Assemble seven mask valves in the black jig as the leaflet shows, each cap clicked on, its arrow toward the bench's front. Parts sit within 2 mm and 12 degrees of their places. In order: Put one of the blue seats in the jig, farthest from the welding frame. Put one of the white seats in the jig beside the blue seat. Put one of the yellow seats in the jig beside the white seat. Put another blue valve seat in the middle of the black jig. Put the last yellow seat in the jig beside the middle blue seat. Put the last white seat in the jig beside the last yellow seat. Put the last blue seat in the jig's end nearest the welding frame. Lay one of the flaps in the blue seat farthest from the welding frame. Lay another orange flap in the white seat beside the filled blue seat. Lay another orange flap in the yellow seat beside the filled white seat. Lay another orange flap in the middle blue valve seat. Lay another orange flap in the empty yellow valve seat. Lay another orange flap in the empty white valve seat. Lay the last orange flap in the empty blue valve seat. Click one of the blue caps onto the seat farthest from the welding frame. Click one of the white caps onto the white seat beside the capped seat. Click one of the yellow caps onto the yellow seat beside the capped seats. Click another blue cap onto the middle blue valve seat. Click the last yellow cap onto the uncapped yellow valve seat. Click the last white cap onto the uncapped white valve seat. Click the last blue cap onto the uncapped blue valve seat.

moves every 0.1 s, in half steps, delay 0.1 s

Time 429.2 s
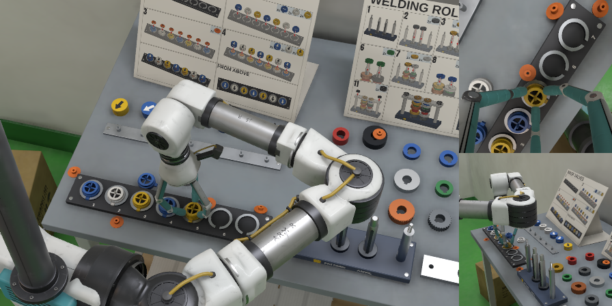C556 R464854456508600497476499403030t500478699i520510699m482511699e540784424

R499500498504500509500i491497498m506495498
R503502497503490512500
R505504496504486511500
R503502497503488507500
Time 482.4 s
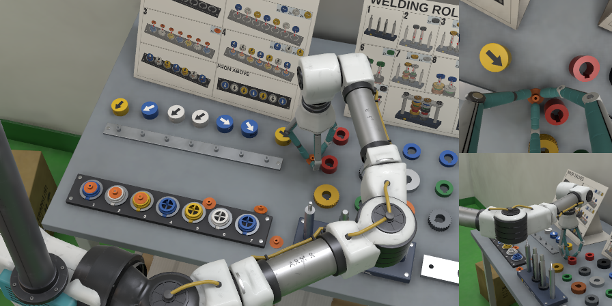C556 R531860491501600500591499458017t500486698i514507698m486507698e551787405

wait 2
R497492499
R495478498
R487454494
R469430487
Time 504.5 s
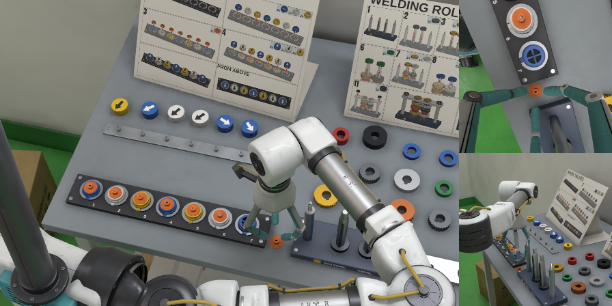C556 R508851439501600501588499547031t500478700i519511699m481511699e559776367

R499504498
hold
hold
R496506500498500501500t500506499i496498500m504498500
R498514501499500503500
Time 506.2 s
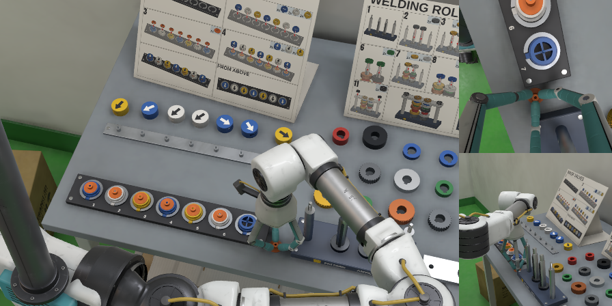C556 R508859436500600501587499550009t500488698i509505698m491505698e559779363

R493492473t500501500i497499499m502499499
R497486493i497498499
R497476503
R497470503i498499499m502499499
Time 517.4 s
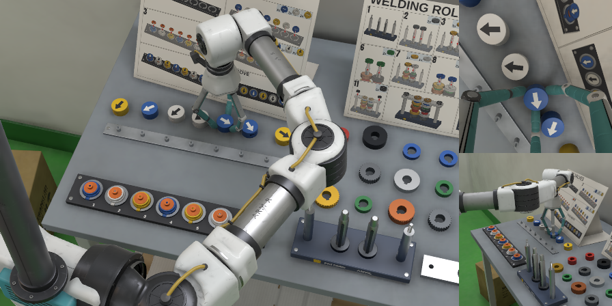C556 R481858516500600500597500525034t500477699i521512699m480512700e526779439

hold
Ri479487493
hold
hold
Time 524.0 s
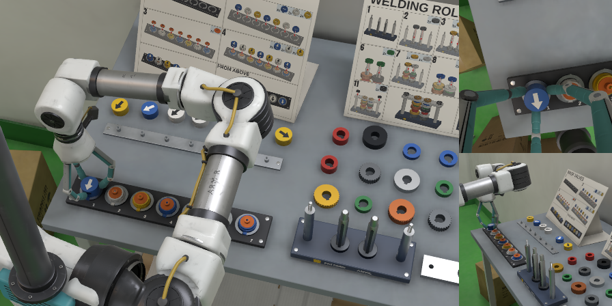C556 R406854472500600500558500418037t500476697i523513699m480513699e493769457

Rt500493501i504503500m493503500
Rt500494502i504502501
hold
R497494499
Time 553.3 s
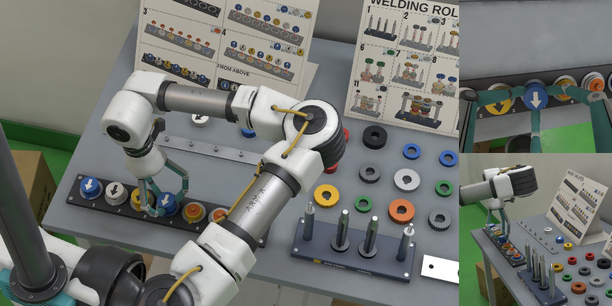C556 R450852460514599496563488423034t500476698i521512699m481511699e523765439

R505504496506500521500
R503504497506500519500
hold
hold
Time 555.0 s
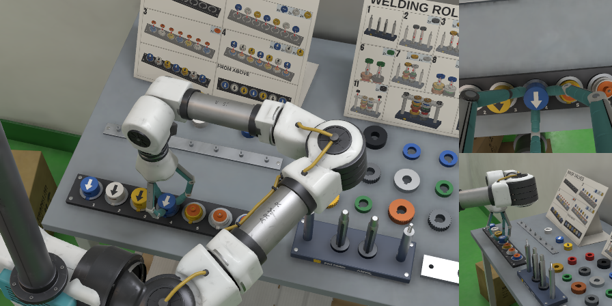C556 R450853460501600500564500423032t500478697i521513698m482510698e532769432

R497526499t501540483m550472470
R499528498t500541482i447468470m550471470
R500530500
hold
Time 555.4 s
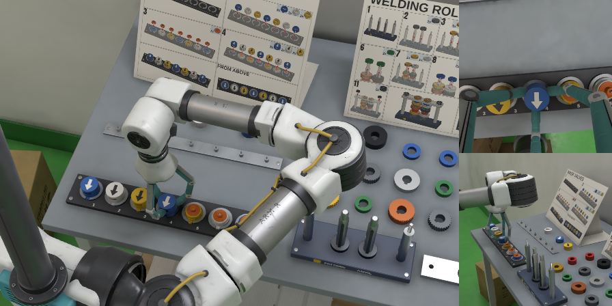C556 R450854460501600501564500423032t500478697i521514698m483511697e532770432

R500528500498500501500
hold
hold
hold
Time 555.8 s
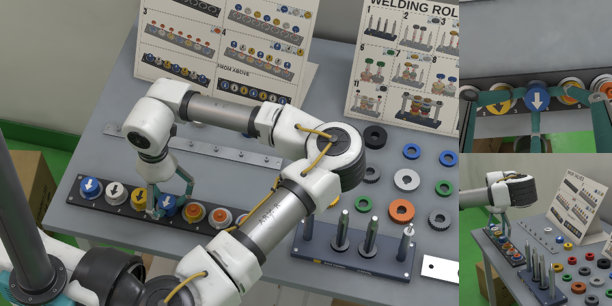C556 R449854460500600500564500423031t500479696i520515698m483510697e532770432

R499518498
R499508498
R499504498
R499500498t500531488i459474480m539477480
R499500498t500511497i485491496m514492496
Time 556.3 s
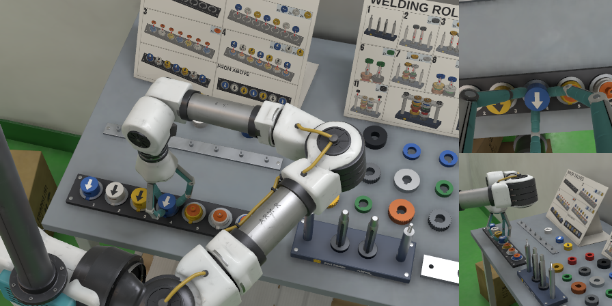C556 R449854460500600500564500423031t500479696i520515698m483510697e532770432

Rt500499500i500500501m500500501
Rt500499500i501501500m500501500
Rt500499500i501501500m499501500
Rt500499499i501501499m499501499
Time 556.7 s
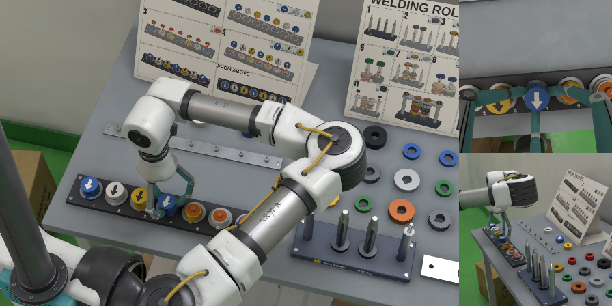C556 R450854460500600500564500423036t500476697i522516699m481511699e532770432

Rt500495501i504502500m495503500
Rt500492502i505501500m492505500
Rt500492502m493504501
Rt500497501i503499500
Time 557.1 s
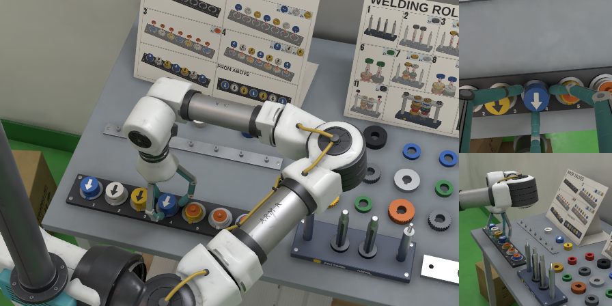C556 R450854460500600500564500423049t500469698i526518699m474515698e533770432

R497494499i502499501
R497476499t500500501
R500456500
R507452506
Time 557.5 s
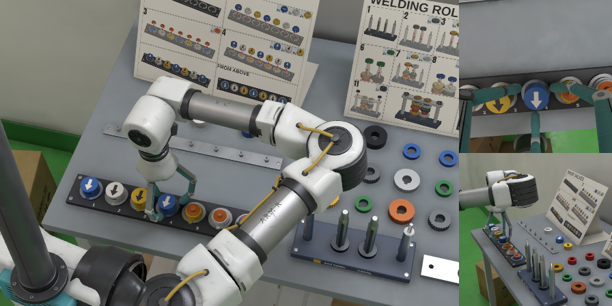C556 R450853460500600500564500423053t500467699i529517700m472516699e533770432

R519460516t500502500i498499500m501499501
R549476536500496500500t500506499i492495498m507496499e527490465
R581488558500494500500t500502500i498499500m501499500
R605496574500492500500
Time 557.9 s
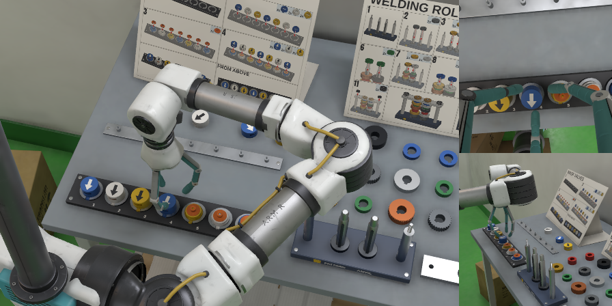C556 R455846463500600500565500424044t500471699i524514699m476514699e535766429

R620498584500492500500
R624498588500490500500
R625498588502490499500
R624498588501490497500e519508473
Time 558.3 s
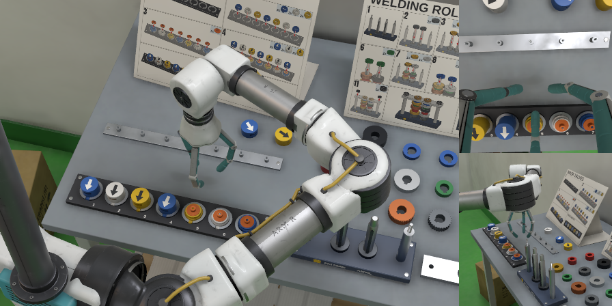C556 R474846477499600499569500427048t500470699i526515700m473515699e541768421

R624498588501490497500e512506482
R624498590501490497500e504504494
R624498588502490499500
R622498585502490499500
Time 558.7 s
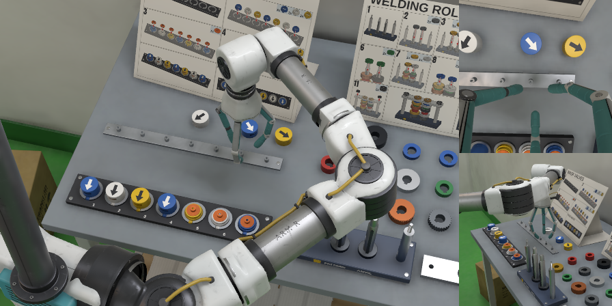C556 R492846490500600499572500431048t500470699i526515700m473515699e543769418

R614500580502492499500
R587512562501494497500
R557526540501496497500
R527524519
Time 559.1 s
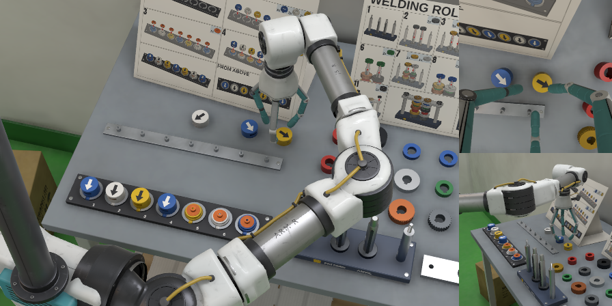C556 R513847504499600499575500434048t500470699i526515700m473515699e542771420

R509514507
hold
hold
R497498499
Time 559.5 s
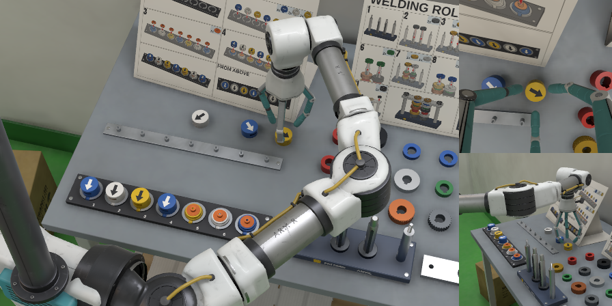C556 R515850506500600500576500435048t500470699i526515700m473515699e542773421

hold
hold
hold
R497494499
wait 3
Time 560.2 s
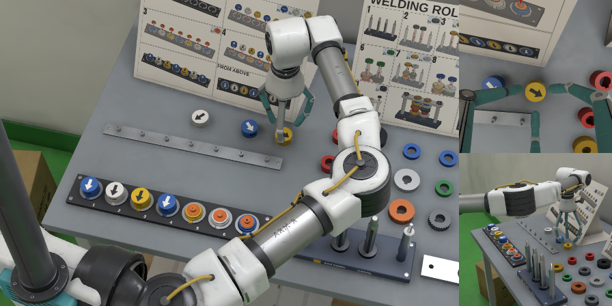C556 R515850506500600500576500435048t500470699i526515700m473515699e542773421

hold
R498516501
R498532501
R497542499
R497536499t500501500i499499500m502499500
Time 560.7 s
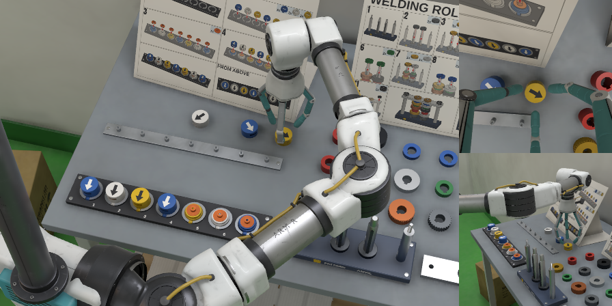C556 R515852506500600500576500435048t500470699i526515700m473515699e542774421

R497526497t500504499i494497498m505498499
R497516499t500501500i499499500m501500500
hold
hold
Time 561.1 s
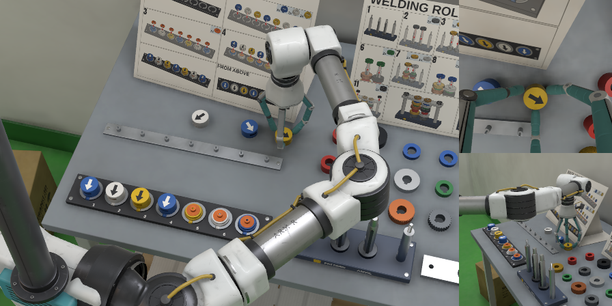C556 R515857506500600500576500435042t500472699i523513699m476514699e542776421

hold
Rt500505500i495498500m503498501
hold
Rt500505500i495497500m504498500
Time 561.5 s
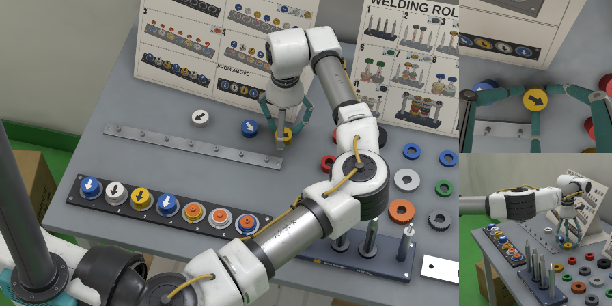C556 R515858506500600500576500435040t500474699i522513700m476514700e542777422

Rt500501500i499499500m505497500
Rt500505499i493495498m508495498
Rt500512497i484491495m515491495
Rt500515495i481490493m518489493
Rt500512496i485492495m514492495
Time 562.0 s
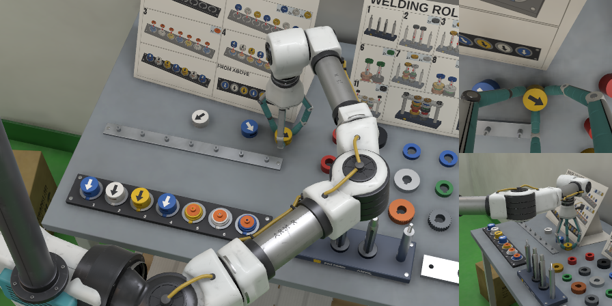C556 R515858506500600500576500435035t500476699i520511700m479512700e542777422

Rm515491495
Rm516490494
Ri485491495
Rt500512497m517489494
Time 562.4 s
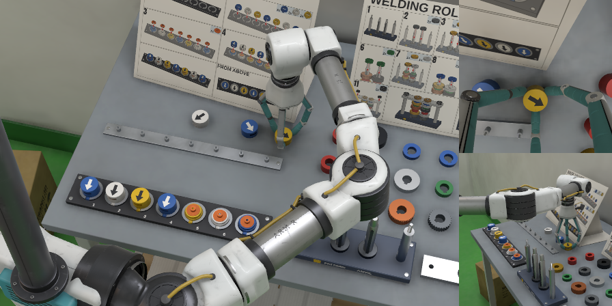C556 R515858506500600500576500435034t500477699i519512699m478513700e542777422

Ri484491494
hold
R497496499t500513497i483490494m518489494
R497486499
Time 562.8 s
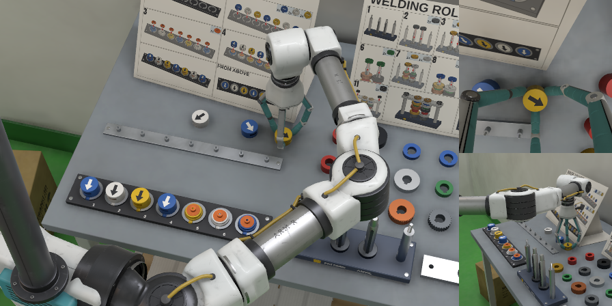C556 R515858506500600500576500435034t500477699i519511699m478513699e542777422

R497472497t500514496i483490494m519489493
R490448491502504499500i482490494m519488493
R477432479502512499500
R450432449500530500500t500515496i481490493m520487493
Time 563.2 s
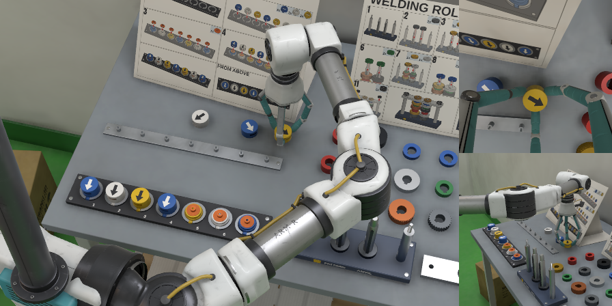C556 R515853506500600500575500434034t500477699i519511699m478513699e542775421

R419444422500548500500e520468464
R398464401498564501500i480489493m521487493e521474461
R386480388498570501500e518478465
R384492383498574501500
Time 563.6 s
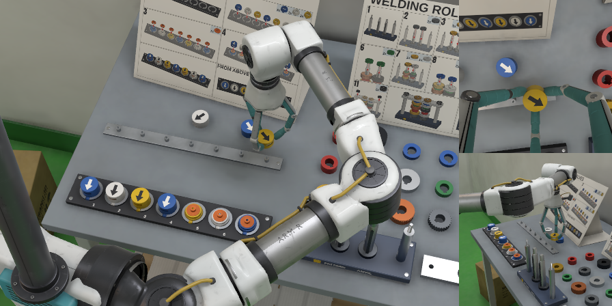C556 R502845494500600501555501416034t500477699i519511699m478512699e545770416

R382496383498574501500
R382498383498576501500
R382498383498574501500
R384498387498574501500e493482509
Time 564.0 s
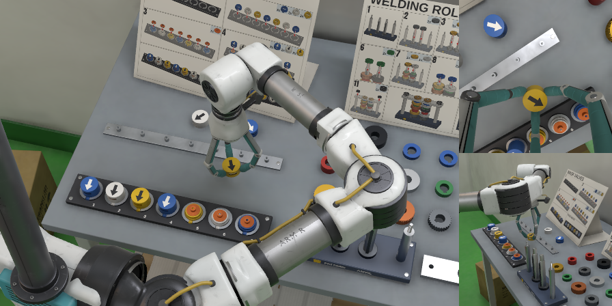C556 R484844475501600501516501401034t500477699i519511699m478512699e546767412

R391500393498568501500
R417510417498554501500
R443518443499536503500
R471516471499520503500
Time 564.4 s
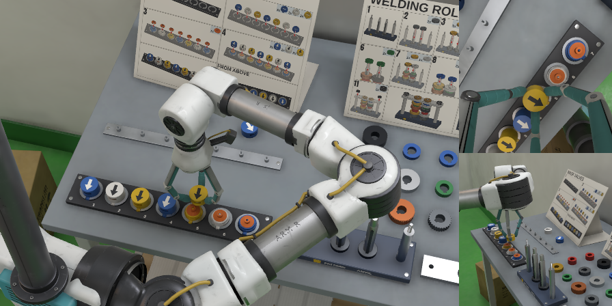C556 R467845459501600501481501402034t500477699i519511699m478512699e544764416

hold
R494502496
hold
hold
R491506499496496491500
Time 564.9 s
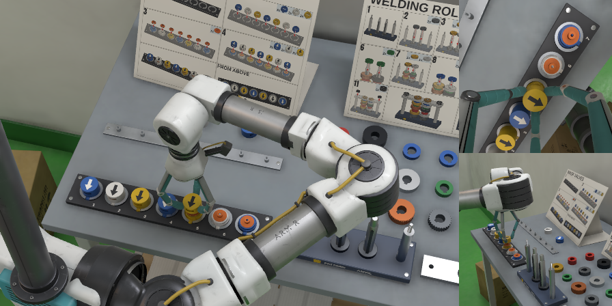C556 R465847456500600500475500403034t500477699i519511699m478512699e544765417

R486512501494494481500
R482518503491494473500
R484516504493496471500
R490512502
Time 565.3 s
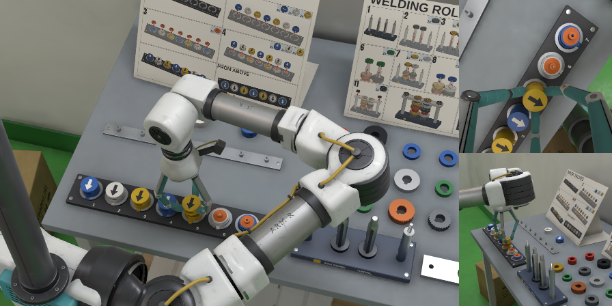C556 R464848456506600498477500403034t500477699i519511699m478512699e539764423

R496508500497500488500
R501506497
R505504496
R505502496501500504500
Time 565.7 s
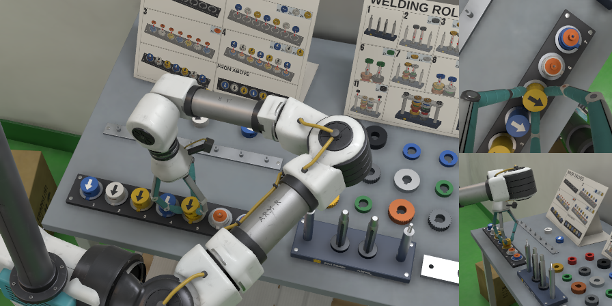C556 R464850456517599495478499403034t500477699i519511699m478512699e533763430

R505500496503500507500
R505502496503500514500
R505502496506500519500
R506504498506500521500
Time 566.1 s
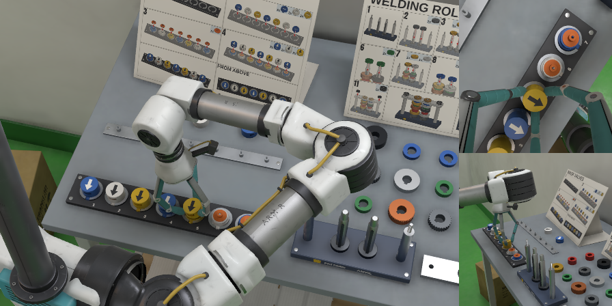C556 R465851456513599496478499403034t500477699i519511699m478512699e536764427

R504504499506500521500
R501504497504500516500
hold
R497500499501500504500
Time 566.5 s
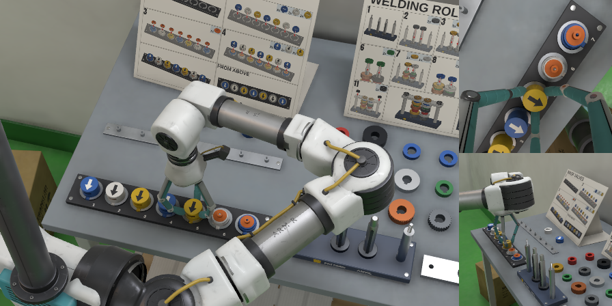C556 R465852456502600499478500403034t500477699i519511699m478512699e543768419

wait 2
Rt500520494i475486490m527483489
R497502499t500534487i459476479m544474478
R497508499t500543480i449470468m554468467
R497514499t500543480i448470468m555467466
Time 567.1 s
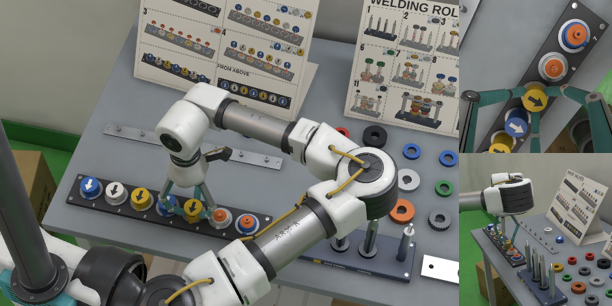C556 R465852456500600500478500403033t500477699i518511699m478512699e544768417

R497520499
R497524499t500541482i448471469m554466467
R497526499t500542481m554468468
R497528499
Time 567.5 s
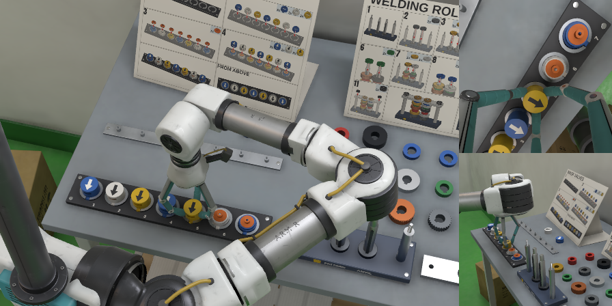C556 R465853456500600500477500403032t500479697i518510698m479514699e544769417

hold
hold
hold
R497516497
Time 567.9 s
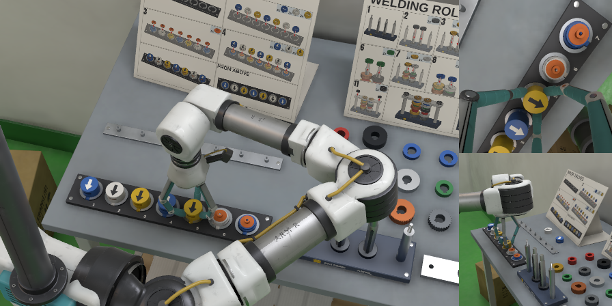C556 R465854456500600500477500403031t500479697i518510698m480515698e544769417

R497508497e499496498
R497502497e502492495
R497500497t500532488i459477479m541473479e502494495
R496500495t500511497i485492495m515490495
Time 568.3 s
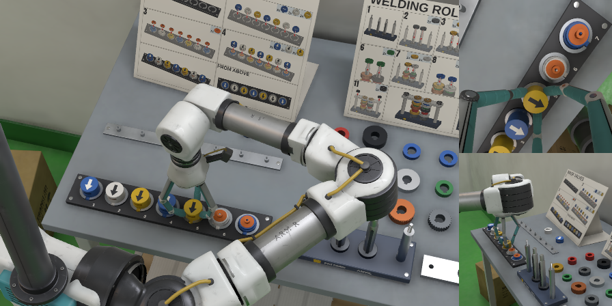C556 R465853456500600500477500403031t500479696i519509698m480515698e544768417

Rt500499500i500500501m500500501
R497500497t500499500i501501500m499501500
Rt500499500i501501500m499501500
Rt500499499i501501499m499501499
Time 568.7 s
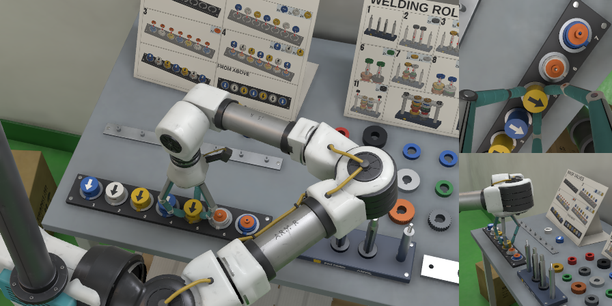C556 R465853456500600500477500403037t500476697i521511699m478516699e543768417

Rt500496500i505503500m496502500
Rt500492501i506505500m495501500
Rt500493503i505504501m496500501
Rt500497502
R497494499t500500501m499499500
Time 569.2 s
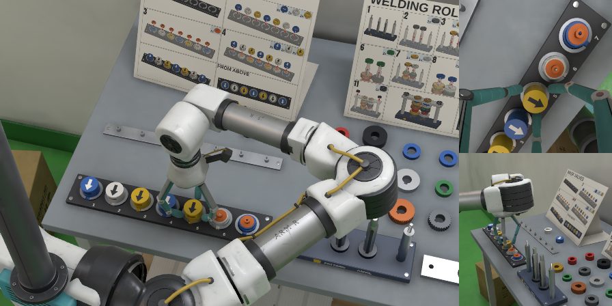C556 R465854456500600500478500403050t500468698i527515699m473517699e543768417

R497476499
R498456501
R498452512t500499500
R497462531
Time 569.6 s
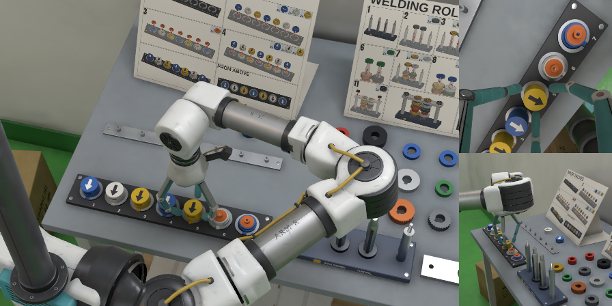C556 R465851456500600500478500403051t500468699i528516699m473516699e544767417

R498478576t500505499i494497499m506496499
R501490620t500501500i499500500m501499500
R501496654t500506499i492496498m507495498
R502498672t500498501i502501501m497501501e442510575
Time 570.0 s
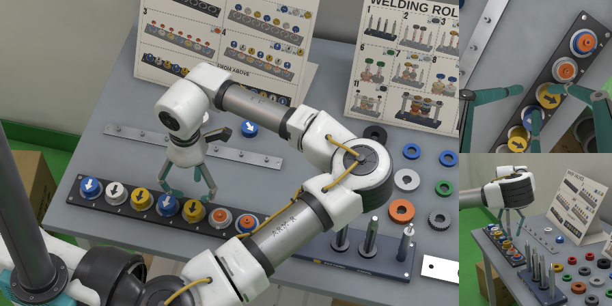C556 R465846466500600500478500403044t500471699i524514699m476514699e541765421

R502498678e432506579
R502498682
R502498678i502501500
R502500667
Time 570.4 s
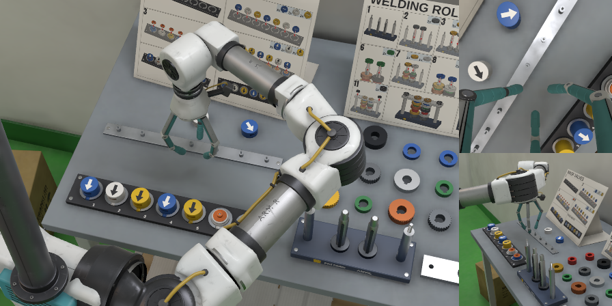C556 R466846495500600499478499403048t500469700i526515700m473515700e530766434

R502512629
R501526584
R500526543
hold
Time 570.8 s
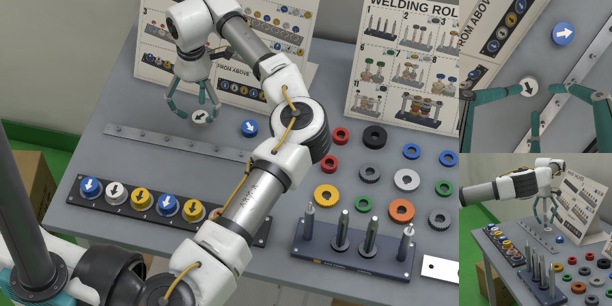C556 R466848518500600498478498403049t500469700i527515700m473515700e517770445

hold
hold
hold
R499516498
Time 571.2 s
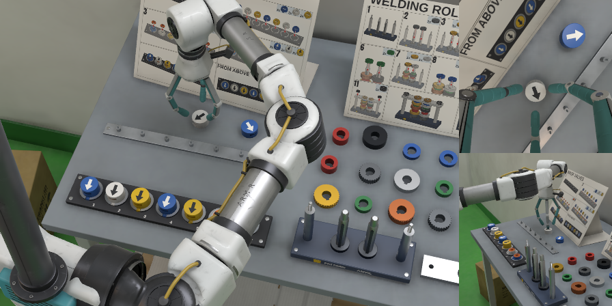C556 R467850520500600500478500403049t500469700i527515700m473515700e516771446

R499532498
R499540498
R497536499t500501500i499500500m501500500
R497524499t500505499i493496499m507496499
